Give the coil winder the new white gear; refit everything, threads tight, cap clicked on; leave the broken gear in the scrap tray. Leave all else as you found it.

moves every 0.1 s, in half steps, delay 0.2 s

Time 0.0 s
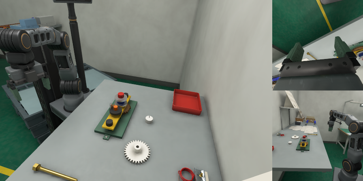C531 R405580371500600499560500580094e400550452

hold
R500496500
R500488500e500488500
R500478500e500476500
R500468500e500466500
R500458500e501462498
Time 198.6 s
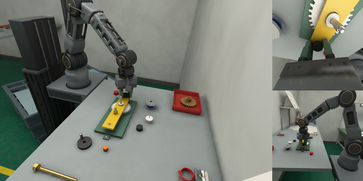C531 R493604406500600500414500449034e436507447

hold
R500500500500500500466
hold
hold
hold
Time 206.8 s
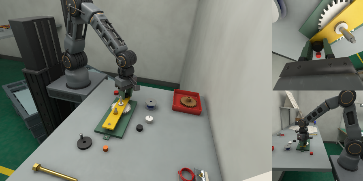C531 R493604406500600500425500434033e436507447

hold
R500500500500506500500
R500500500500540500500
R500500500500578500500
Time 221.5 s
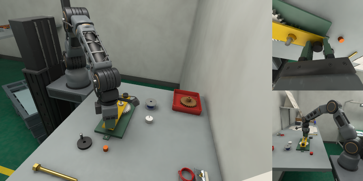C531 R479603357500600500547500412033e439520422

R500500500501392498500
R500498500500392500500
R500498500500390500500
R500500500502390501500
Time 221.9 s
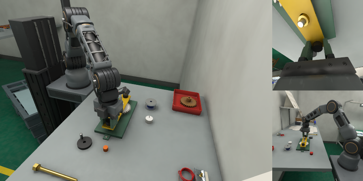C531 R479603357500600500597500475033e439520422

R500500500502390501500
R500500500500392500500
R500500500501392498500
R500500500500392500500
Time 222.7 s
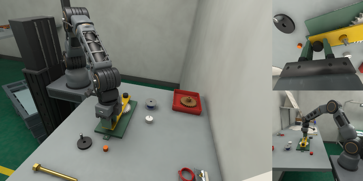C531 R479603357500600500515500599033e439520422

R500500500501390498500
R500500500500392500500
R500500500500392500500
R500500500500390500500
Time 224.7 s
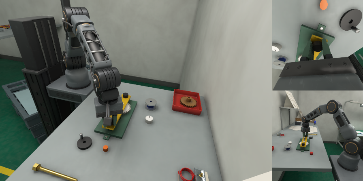C531 R479603357500600500402500482027e439519422

R500500500500608500500
R500500500500608500500
R500500500500610500500
R502500501499610502500
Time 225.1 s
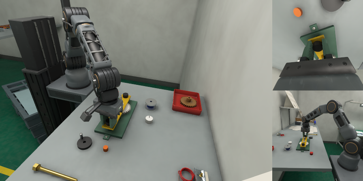C531 R479603357500600500414500551027e439520422

R502500501499610502500
R502500501498608499500
R501500498498610499500
R501500498499610502500
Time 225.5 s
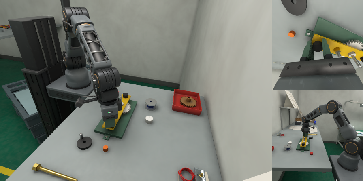C531 R479603357500600500480500598027e439520422

R501500498499608502500
R501500498497610501500
R501500498497610501500
R501500498497610501500
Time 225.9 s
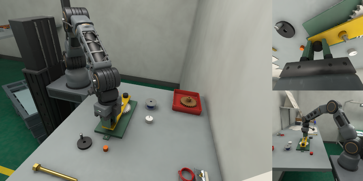C531 R479603357500600501567499574027e439520422

R501500498499610502500
R501500498499608502500
R501500498498608503500
R501500498498610503500
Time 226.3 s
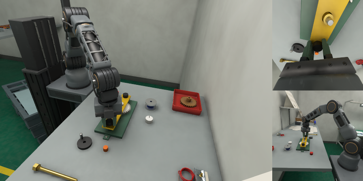C531 R479603357501600501600499501027e439520422

R501500498499610502500
R501500498499610502500
R501500498499610502500
R500500500499610502500
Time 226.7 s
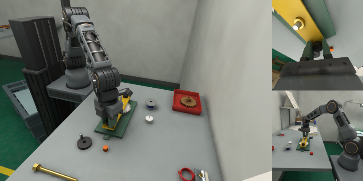C531 R479603357500600500567500426027e439520422

R500500500499608502500
R500500500500610500500
R500500500500610500500
R500500500499608502500
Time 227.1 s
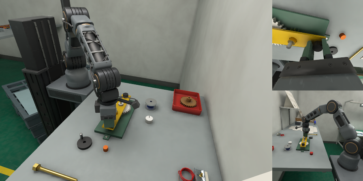C531 R479603357500600500490500400027e439520422

R500500500499602502500
R500500500499564502500
hold
hold
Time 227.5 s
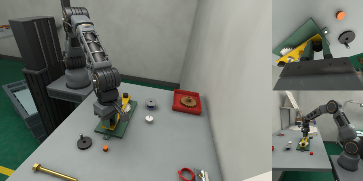C531 R479603357500600500430501429027e439520422

R500500500499500502500
hold
R500500500499500502510
R500500500499500502507
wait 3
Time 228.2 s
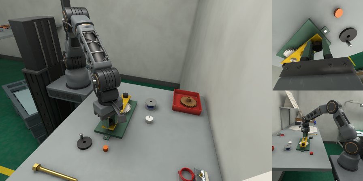C531 R479603357500600500429501430030e439520422

hold
R500500500500492500500
R500500500500454500500
R500500500500414500500
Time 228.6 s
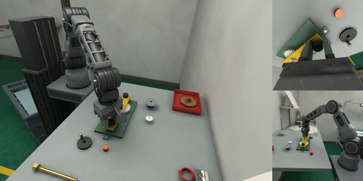C531 R480603357500600500430500428034e439520422

R500500500501394498500
R500500500501390498500
R498500499500390500500
R500498500500390500500
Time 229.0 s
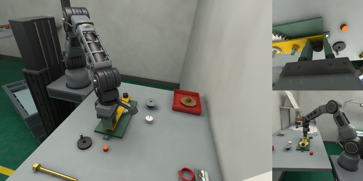C531 R479603357500600500496500400034e439520422

R500498500502390501500
R500500500502390501500
R500502500500390500500
R500500500501392498500
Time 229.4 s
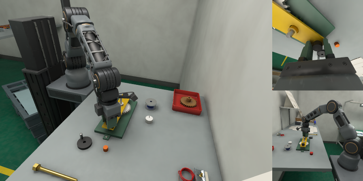C531 R479603356500600500572500431034e439520422

R500498500501390498500
R500500500500390500500
R500500500500392500500
R500500500502392501500
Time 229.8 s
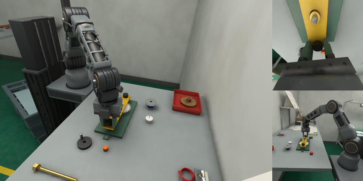C531 R479603357500600500600500507034e439519422

R500500500502390501500
R500500500500390500500
R500500500500392500500
R500500500500392500500
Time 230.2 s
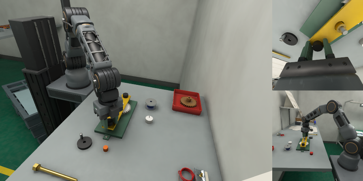C531 R479603357500600500570500571034e439520422

R500500500501390498500
R500500500503390499500
R500500500500390500500
R502500501500390500500
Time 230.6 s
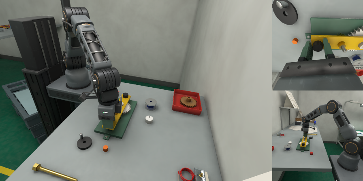C531 R479603357500600500495500600034e439520422

R500498500500392500500
R500500500500392500500
R500500500500390500500
R500500500500390500500
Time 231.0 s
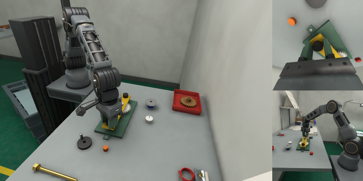C531 R479603357500600500417500555034e439520422

R500500500500390500500
R500500500502398501500
R500500500502436501500
hold
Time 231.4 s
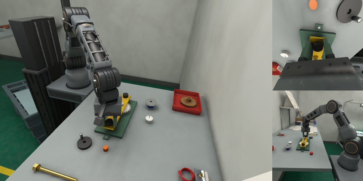C531 R479603357500600500403500477034e439520422

hold
R500500500500500500466
hold
hold
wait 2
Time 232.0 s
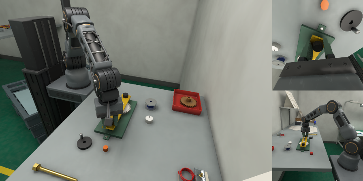C531 R479603357500600500405500467033e439520422

hold
R500500500500508500500
R500500500498546499500
R500500500498588499500
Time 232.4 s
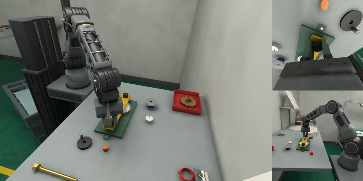C531 R479603356499600500405500468027e439520422

R500500500500606500500
R500500500498608499500
R500500500498608499500
R502500501498610499500
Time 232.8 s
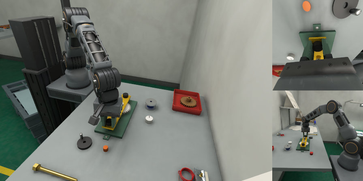C531 R479603356500600500405500532027e439520422

R502500501497610501500
R502500501497610501500
R502500501497610501500
R501500498497610501500
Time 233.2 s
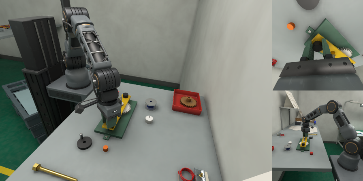C531 R479603357500600500460500592027e439520422

R501500498497610501500
R501500498497608501500
R501500498497608501500
R501500498497610501500
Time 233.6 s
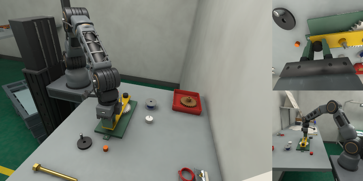C531 R479603357500600501541499591026e439520422

R501500498499610502500
R501500498498608503500
R501500498498610503500
R501500498499610502500
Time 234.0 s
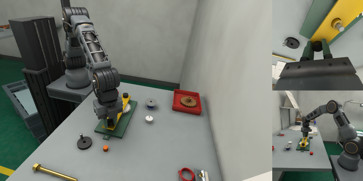C531 R479603357501600501595499531026e439520422

R501500498499610502500
R501500498499610502500
R501500498499608502500
R501500498501608503500
